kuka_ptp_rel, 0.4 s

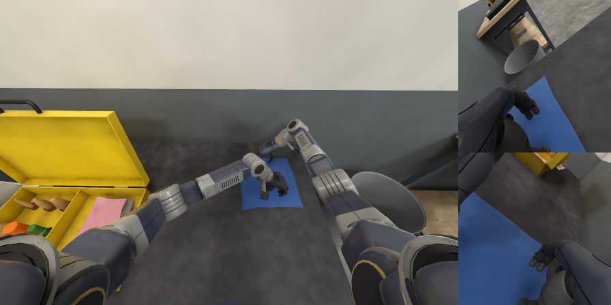R joints 18 59 -42 26 73 -84 -98, 594 -183 50, -1 0 -100, -4 100 0, 50, tips 15 14 124, 24 79 125, 6 79 125, -10 41 66, -21 39 59. L joints -12 46 -60 62 57 -57 -32, 413 -200 51, 0 0 -100, -3 100 0, 50, tips 15 -14 124, 24 -79 125, 6 -79 125, -10 -40 66, -21 -39 60. Torso joints 663. Base. Head 0 50. Camera 112 -2 699, 64 0 -77, 0 -100 0

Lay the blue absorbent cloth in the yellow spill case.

R: PTP_REL {A1 -1.72, A2 0.44, A3 0.68, A4 -5.13, A5 0.34, A6 1.92, A7 -3.43}
R: GRIP(49.5)
L: PTP_REL {A1 -0.95, A2 -0.89, A3 0.08, A4 -2.77, A5 0.49, A6 2.28, A7 -2.01}
L: GRIP(49.7)
